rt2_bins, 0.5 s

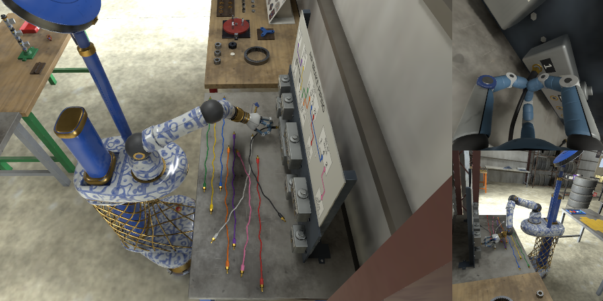R 646 307 71, 87 0 -49, 25 -86 44, 1, tips 0 -9 132, 6 4 126, -8 6 132. Base. Camera 475 -745 1305, -4 59 -81, 100 3 -3

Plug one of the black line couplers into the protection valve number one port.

0 129 128 128 128 128 128 229 128 129 128 128 128 128 128 128 128 128 128 128
